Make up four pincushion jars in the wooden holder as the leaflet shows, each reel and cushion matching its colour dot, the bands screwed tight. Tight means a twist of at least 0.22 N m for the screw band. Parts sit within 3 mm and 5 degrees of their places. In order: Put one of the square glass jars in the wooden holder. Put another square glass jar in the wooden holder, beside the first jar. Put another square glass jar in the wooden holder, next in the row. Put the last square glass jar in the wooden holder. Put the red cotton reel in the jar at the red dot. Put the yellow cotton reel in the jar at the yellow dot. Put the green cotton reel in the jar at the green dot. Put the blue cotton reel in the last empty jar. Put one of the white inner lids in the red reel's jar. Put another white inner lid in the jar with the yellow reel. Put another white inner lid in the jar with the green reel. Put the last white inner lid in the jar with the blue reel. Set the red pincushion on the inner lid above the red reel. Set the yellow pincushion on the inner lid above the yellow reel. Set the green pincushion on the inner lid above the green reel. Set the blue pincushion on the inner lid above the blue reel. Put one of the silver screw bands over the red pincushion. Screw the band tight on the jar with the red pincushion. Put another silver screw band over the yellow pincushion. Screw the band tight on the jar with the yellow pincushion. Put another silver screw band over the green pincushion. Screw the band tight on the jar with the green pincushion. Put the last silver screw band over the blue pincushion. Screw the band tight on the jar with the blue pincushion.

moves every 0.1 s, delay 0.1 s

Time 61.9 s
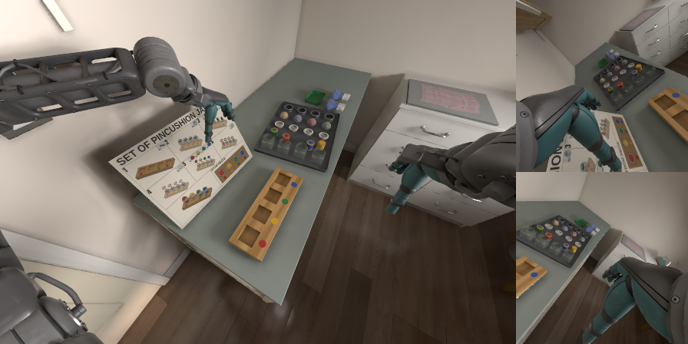C552 R568575301500600500550500587096t515488623i521606624m504606625r487607622e608558211 L470580358500600499449500414096t515512623i521394624m504394625r487393622e377534294 E530553

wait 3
Re501498499 Le500498500
Re501497499 Le500496501
R500501500e501496499 L500501500e499495501
Re501496499 Le499494501
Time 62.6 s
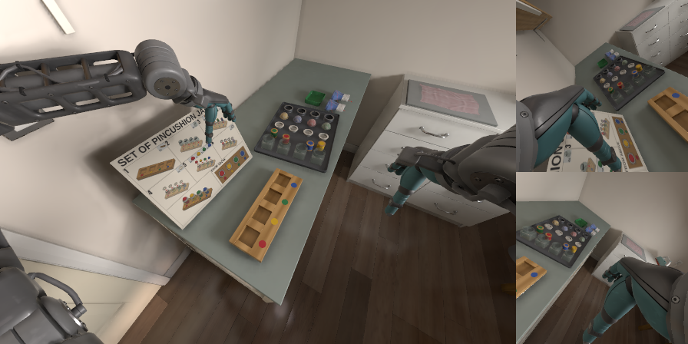C552 R572578299500600500550500587096t515488623i521606624m504606625r487607622e612561208 L474584356501600500449500414096t515512623i521394624m504394625r487393622e381537292 E530553

Re501496499 Le499493501
Re501494498 Le499492501
Re501493498 Le500492502
Re502493498 Le500491502
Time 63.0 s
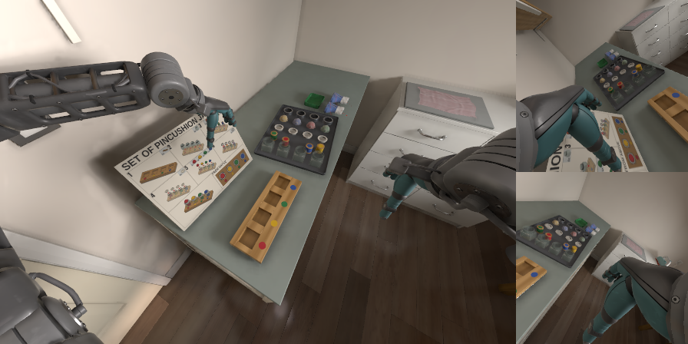C552 R568580299500600500549500587096t515488623i521606624m504606625r487607622e610561209 L469586355500600500451500413096t515512623i521394624m504394625r487393622e377535290 E530553

Re502492498 Le500489502
Re502491497 Le500488502
Re502490497 L500501500e500487503
R500501500e502490498 Le500486503
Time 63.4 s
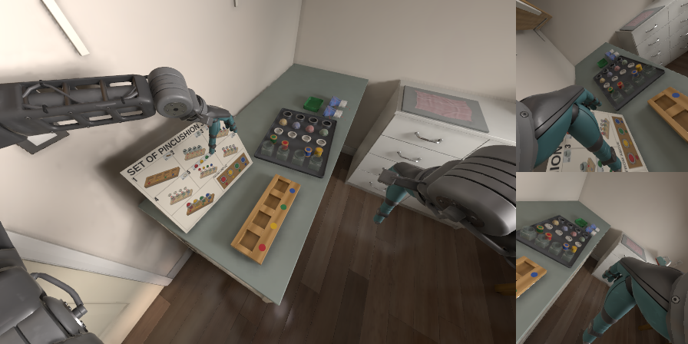C553 R570588301500600500548500588096t515488623i521606624m504606625r487607622e613565210 L471594356501600499451500413096t515512623i521394624m504394625r487393622e379538291 E530553

Re501489497 Le501485503
Re501489497 Le501485503
Re501489497 Le501484504
Re501487497 L500501500e502483504
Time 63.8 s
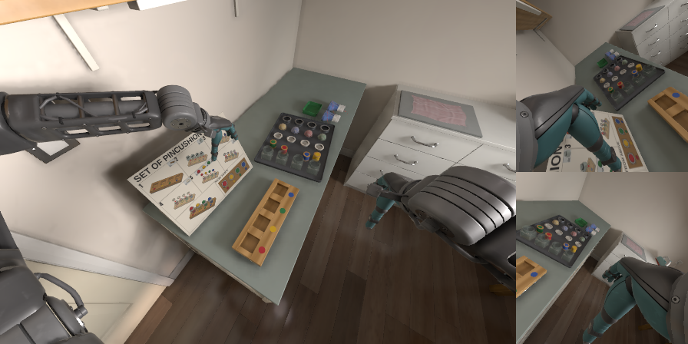C553 R571597298500600500550500587096t515488623i521606624m504606625r487607622e612569205 L473603355501600499449500414096t515512623i521394624m504394625r487393622e379541294 E530553

Re501487497 Le502483504
Re501488498 Le503483504
R500500501e500489498 L500500501e503484504
Re500489498 Le503484504
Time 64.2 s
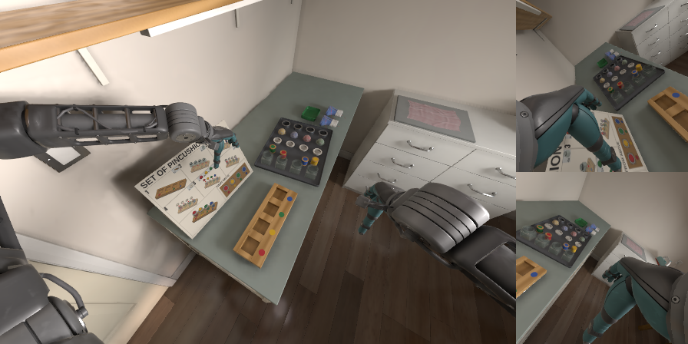C553 R574608296500600500550500587096t515488623i521606624m504606625r487607622e616574201 L476613352501600499450500414096t515512623i521394624m504394625r487393622e383544291 E530553

R500500500e500488498 Le503484504
Re500489498 Le503484504
Re500489498 Le503485505
hold
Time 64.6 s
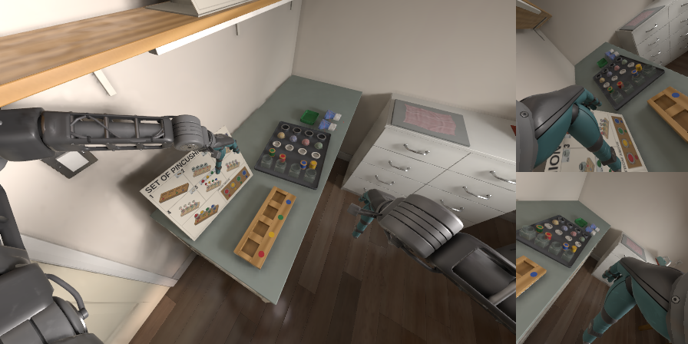C552 R572615299500600500549500587096t515488623i521606624m504606625r487607622e615575204 L473619354501600499450500413096t515512623i521394624m504394625r487393622e382543295 E530553

hold
hold
hold
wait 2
R499484501500500501500
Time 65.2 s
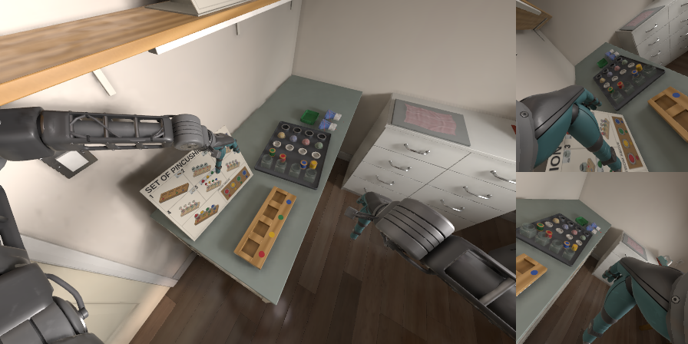C552 R572617299500600500549500587096t515488623i521606624m504606625r487607622e615577204 L473619355501600499450500413096t515512623i521394624m504394625r487393622e382543295 E530553

R496486501501500503500
R492499503501501506500
R487510503501502511500
R483510505502503515500e500508498
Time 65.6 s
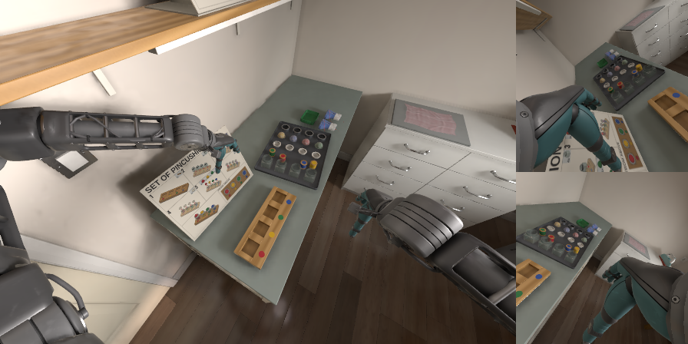C552 R569614300493600501550503587096t515488623i521606624m504606625r487607622e615577204 L473618355501600499450500413096t515512623i521394624m504394625r487393622e382543295 E530553

R480512506503504518500e500510497
R476513507503505522500e499514497
R472512507503506526500e499517495
R469510508503508530500e498519495
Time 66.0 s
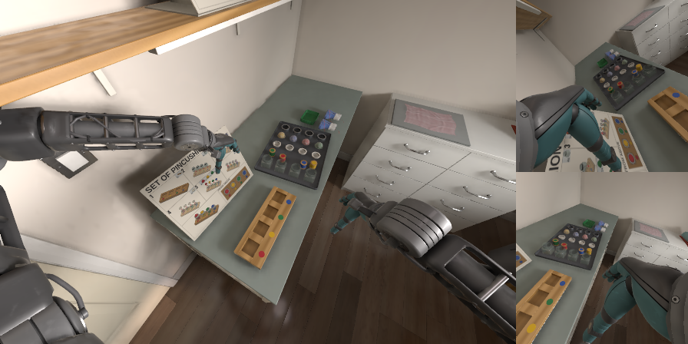C552 R558619302464593506553515584096t515488623i521606624m504606625r487607622e614581203 L473619355501600499450500413096t515512623i521394624m504394625r487393622e382543295 E530553

R468508508502510534500e498521493
R467503508501512538500e497523492
R467498509500513541500e496525491
R469491509499514545500e494527491
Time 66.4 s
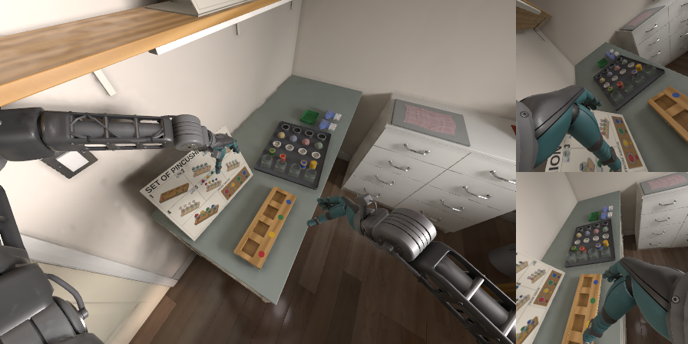C552 R542620306423562517551542575096t515488623i521606624m504606625r487607622e613590201 L473619355501600499450500413096t515512623i521394624m504394625r487393622e382543295 E530553

R471484509497515549500e493529489
R475475508496515553500
R480465508495515556500
R489456506494514560500
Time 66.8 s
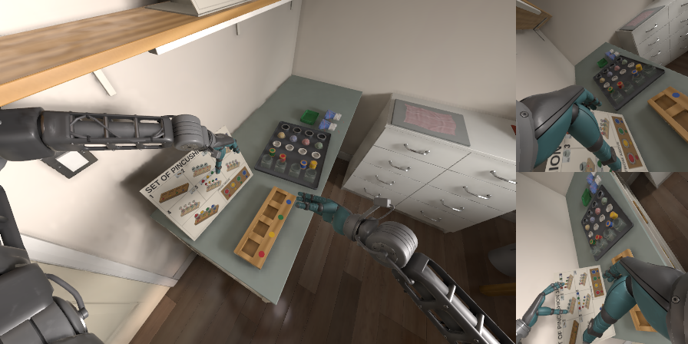C552 R530609310407496535520575563096t515488623i521606624m504606625r487607622e610603197 L473619355501600499450500413096t515512623i521394624m504394625r487393622e382543295 E530553

R500450505494513563500
R515449503494513565500
R531452501493513566500
R546461498492513567500
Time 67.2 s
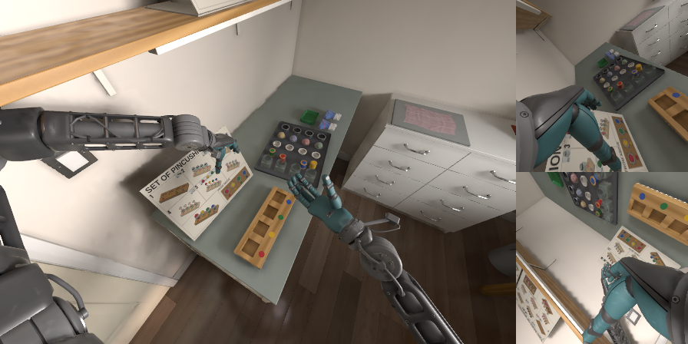C552 R535585313456429555458571557096t515488623i521606624m504606625r487607622e602618192 L473619355501600499450500413096t515512623i521394624m504394625r487393622e382543295 E530553

R557473495492513566500e470534482
R565488491493513565500e466535481
R569502486493513564500e466532480
R568514479492513562500e466527480
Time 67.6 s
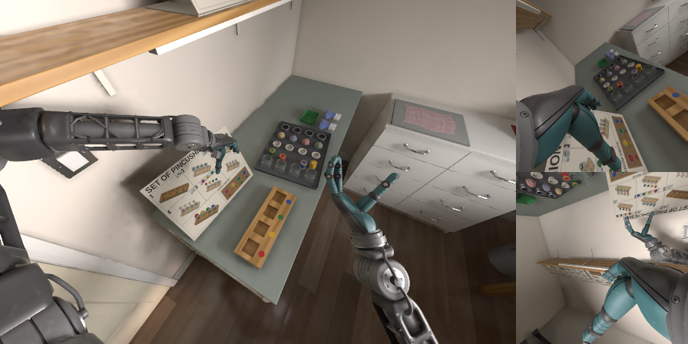C552 R565577310541436565424516564096t515488623i521606624m504606625r487607622e591631184 L473619355501600499450500413096t515512623i521394624m504394625r487393622e382543295 E530553

R564527474492513559500e467524478
R557539469492512556500e469520477
R549548464492512554500e471516475
R540554459491513551500e473512474
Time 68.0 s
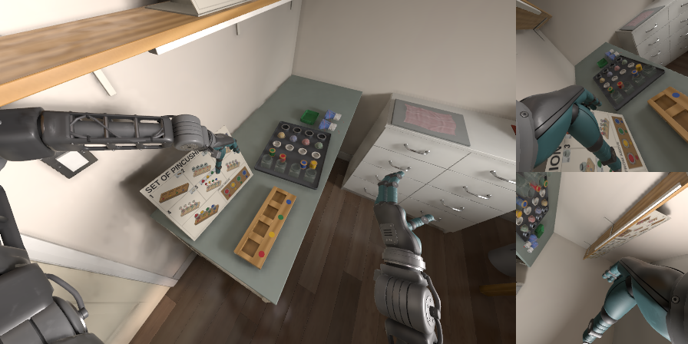C552 R594594298582503557447465577096t515488623i521606624m504606625r487607622e579641174 L473619355501600499450500413096t515512623i521394624m504394625r487393622e382543295 E530553

R531558456490513548500
R522559454490513545500
R514556452490514542500e483502471
R507551451490514539500e487499471
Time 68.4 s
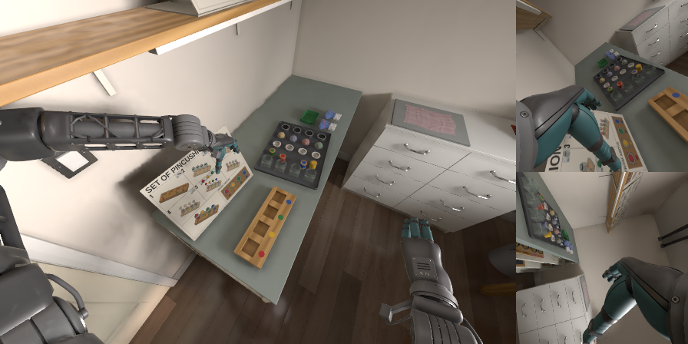C552 R606622277566566537494456590096t515488623i521606624m504606625r487607622e568644162 L473619355501600499450500413096t515512623i521394624m504394625r487393622e382543295 E530553

R502545452490513534500e489497473
R498538454490513530500e490496475
R495531458491513526500e492495478
R494525463492511522500e493495481
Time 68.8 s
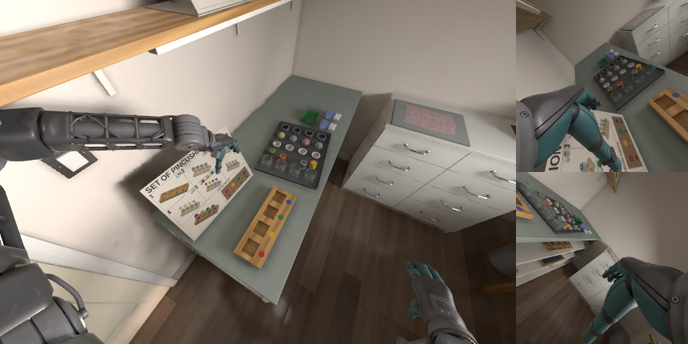C552 R605642255530594515530475592096t515488623i521606624m504606625r487607622e563643149 L473619355501600499450500413096t515512623i521394624m504394625r487393622e382543295 E530553

R493519468492509519500e495495484
R493514473493508515500e497495488
R494510480495506511500e498497490
R496507486496504508500e499498493
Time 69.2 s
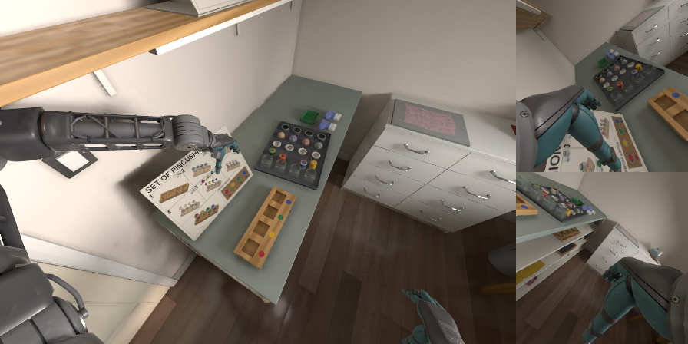C552 R600650241506600503547495588096t515488623i521606624m504606625r487607622e560641142 L473619355501600499450500413096t515512623i521394624m504394625r487393622e382543295 E530553

R498503492498503504500e500498497
R499501497499501502500e500499499
hold
hold
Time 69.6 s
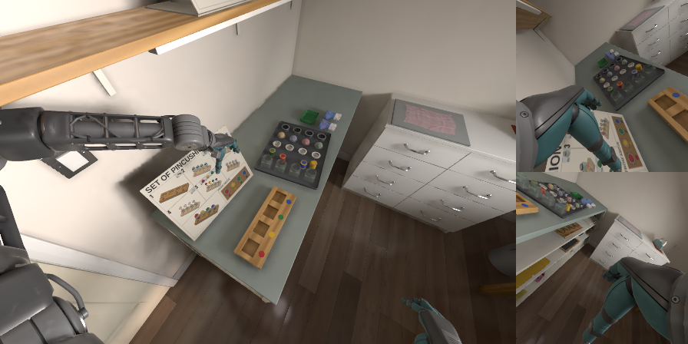C552 R599651237500600500549500587096t515488623i521606624m504606625r487607622e560640139 L473619355501600499450500413096t515512623i521394624m504394625r487393622e382543295 E530553

hold
hold
hold
R500500502
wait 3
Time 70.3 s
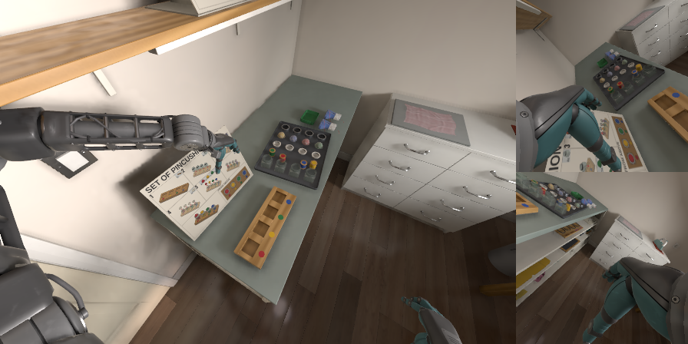C552 R599652238500600500549500587096t515488623i521606624m504606625r487607622e560640140 L473619355501600499450500413096t515512623i521394624m504394625r487393622e382543295 E530553

L499505492
L498512482
L497519473
L496522467
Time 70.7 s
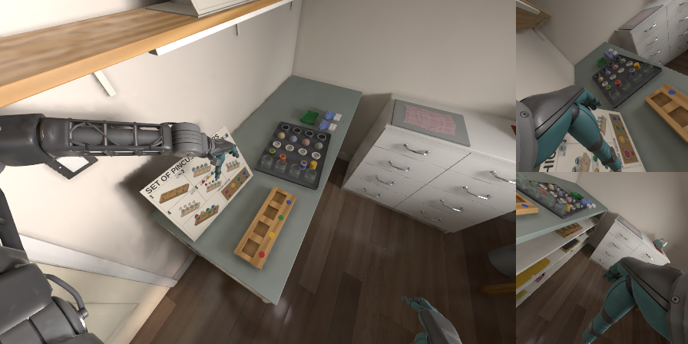C552 R599652238500600500549500587096t515488623i521606624m504606625r487607622e560640140 L473622349501600499450500413096t515512623i521394624m504394625r487393622e381544294 E530553

L496524465
L496524465
L496524466500500501500
L496524466
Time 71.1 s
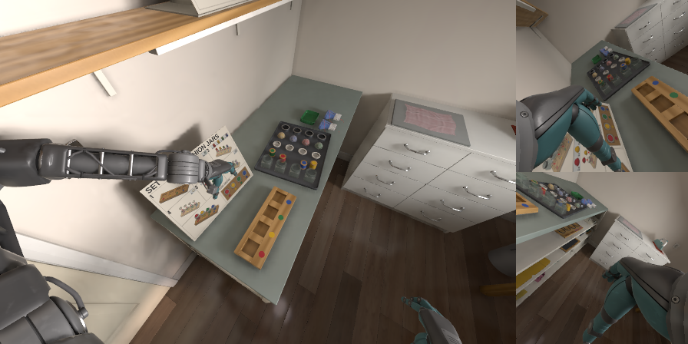C552 R599652238500600500549500587096t515488623i521606624m504606625r487607622e560640140 L471633334501600499450500413096t515512623i521394624m504394625r487393622e375552292 E530553

L496523465
L496523466500500500500
L497519473
L498513481
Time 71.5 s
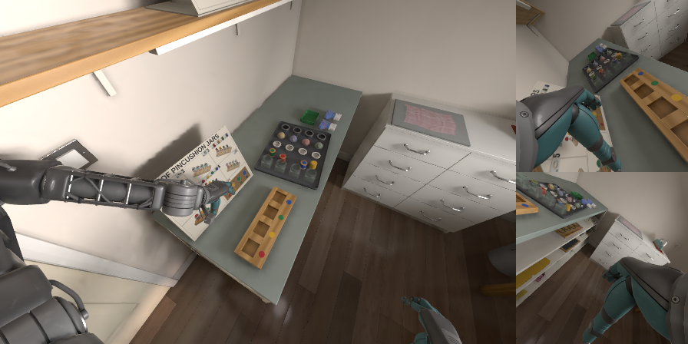C552 R599652238500600500549500587096t515488623i521606624m504606625r487607622e560640140 L469642320500600500450500413096t515512623i521394624m504394625r487393622e372559290 E530553

L499506490
hold
L500500500
hold
L500500500 B500500501
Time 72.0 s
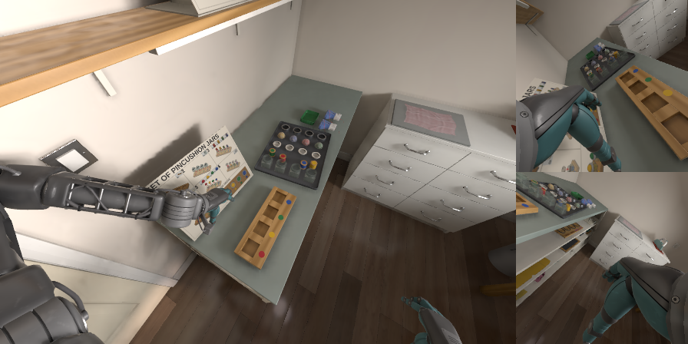C552 R599652238500600500549500587096t515488623i521606624m504606625r487607622e560640140 L469645316500600500450500413096t515512623i521394624m504394625r487393622e371561290 E530553

B503500505
B507500511
L500500501501500500500 B507500511
hold
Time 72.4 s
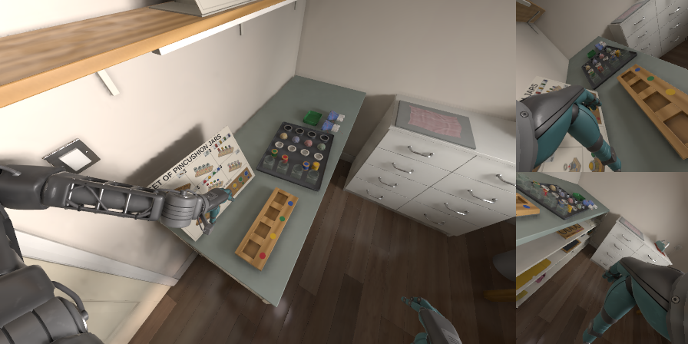C553 R599654239500600500549500587096t515488623i521606624m504606625r487607622e560642139 L468647316500600500451500413096t515512623i521394624m504394625r487393622e371563289 E530553

B501500501
B501500502
B502500504
L501499501 B503500506
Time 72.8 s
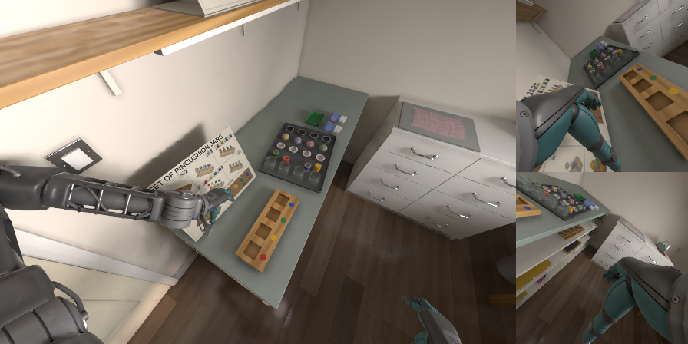C553 R599654238500600500549500587096t515488623i521606624m504606625r487607622e560642139 L468647315500600500451500413096t515512623i521394624m504394625r487393622e371563289 E530553

B504500507
B505500508
B506499510
B507499511
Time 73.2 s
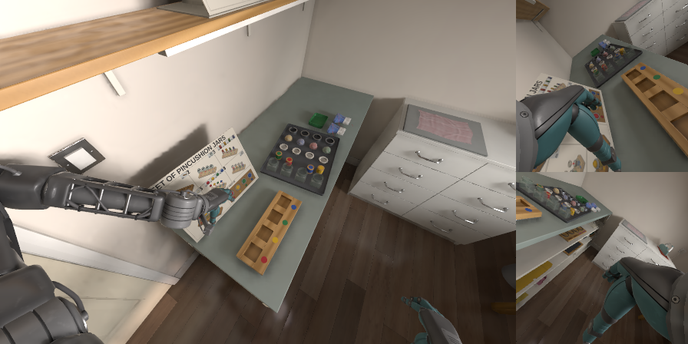C553 R596653238500600500549500587096t515488623i521606624m504606625r487607622e557641139 L465646315500600500451500413096t515512623i521394624m504394625r487393622e368562290 E530553

B508500512
B508500513
B508499514
B509499514
